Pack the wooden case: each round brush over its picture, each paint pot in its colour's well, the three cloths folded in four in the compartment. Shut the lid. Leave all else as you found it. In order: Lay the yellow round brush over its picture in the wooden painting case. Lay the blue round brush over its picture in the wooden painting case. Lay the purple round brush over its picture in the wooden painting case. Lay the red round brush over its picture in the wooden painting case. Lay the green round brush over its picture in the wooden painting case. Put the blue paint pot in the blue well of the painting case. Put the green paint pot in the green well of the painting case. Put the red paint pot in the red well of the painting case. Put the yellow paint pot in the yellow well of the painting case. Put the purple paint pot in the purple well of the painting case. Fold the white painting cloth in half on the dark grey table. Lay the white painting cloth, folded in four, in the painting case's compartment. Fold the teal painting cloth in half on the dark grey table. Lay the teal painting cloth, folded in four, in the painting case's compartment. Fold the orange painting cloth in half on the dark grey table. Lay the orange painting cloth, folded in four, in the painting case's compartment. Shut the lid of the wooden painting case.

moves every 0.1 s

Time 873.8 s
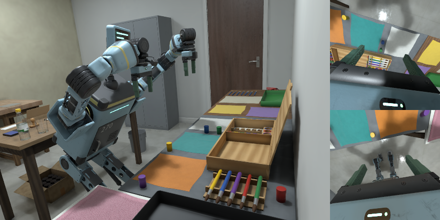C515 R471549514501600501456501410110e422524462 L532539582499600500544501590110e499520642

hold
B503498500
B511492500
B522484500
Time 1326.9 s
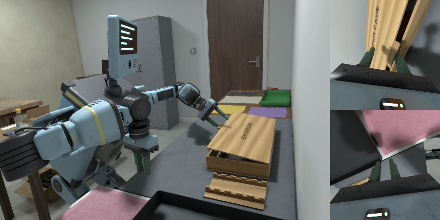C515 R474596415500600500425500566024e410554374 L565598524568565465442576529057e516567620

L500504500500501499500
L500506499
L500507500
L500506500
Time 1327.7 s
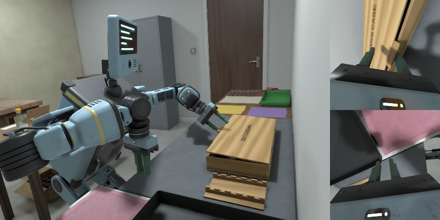C515 R474596415500600500425500566024e410554374 L565604524568564464443577530057e516569620

L500507500
L500506500
L500506500
L500507500
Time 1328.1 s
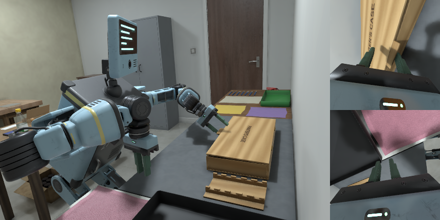C515 R474596415500600500425500566024e410554374 L564606524568564464443577530057e516570620

L500506500
L500505500
L500504500
L500504500
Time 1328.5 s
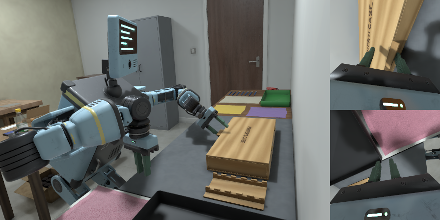C515 R474596415500600500425500566024e410554374 L564609524568564464443577530056e516571620

L500503499
hold
L500501500
hold
hold
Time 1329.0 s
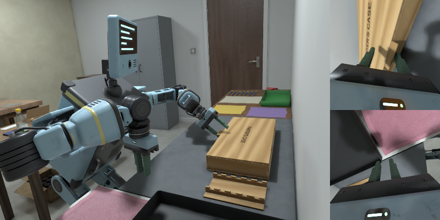C515 R474596415500600500425500566024e410554374 L565610524568564464443577530056e516571620

hold
R500500500500500500540 L498499501500500500529
R500500500500500500540 L496497502
R500500500500500500540 L493494503
R500500500500500500540 L490491505
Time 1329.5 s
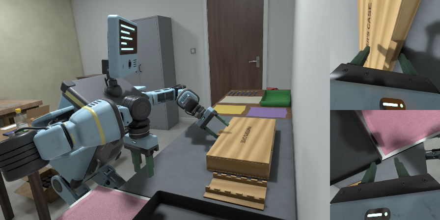C515 R474596415500600500425500566057e410554374 L563608525568564464443577530086e515571621

R500500500500500500528 L487488507
L485486507501500501500
L487485507503500504500
L489486506504500508500
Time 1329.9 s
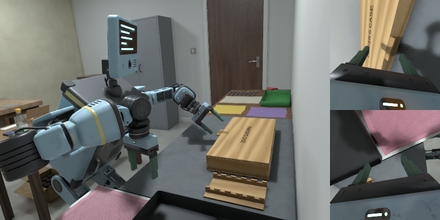C515 R474596415500600500425500566085e410554374 L558603528567565465443576531085e513569624

Re500501500 L490485506505499511500e502486498
L489483506505499511500
L489482506505500511500
L489482506505500512500
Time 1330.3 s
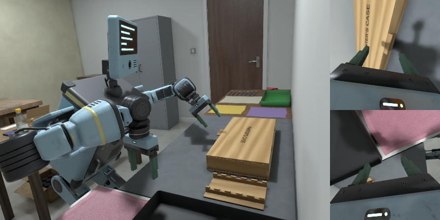C515 R474596415500600500425500566085e410554374 L552595531555579472430562536085e514563623

L489482506505499511500
L489483506506500511500
L490484506505500510500
L491486505504500508500
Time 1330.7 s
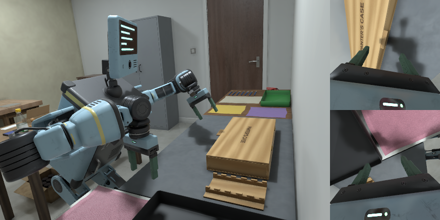C515 R474596415500600500425500566085e410554374 L547587534541588479422547541085e515559620

L494490504503500506500
L497494502502499504500
hold
L500500500
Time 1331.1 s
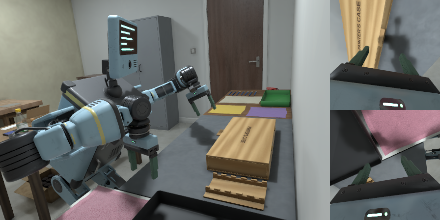C515 R474596415500600500425500566085e410554374 L546584535536592482419540542085e516557618

hold
hold
hold
hold
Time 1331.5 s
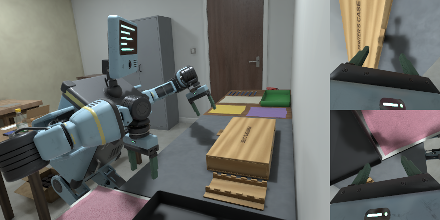C515 R474596415500600500425500566085e410554374 L546584535536592482419540542085e516557618

hold
hold
hold
hold
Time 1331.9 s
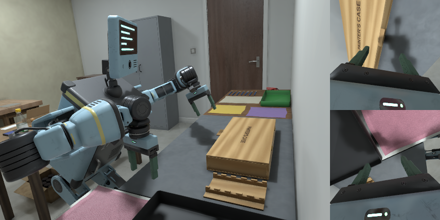C515 R474596415500600500425500566085e410554374 L546585535536592482419540542085e516557618

done
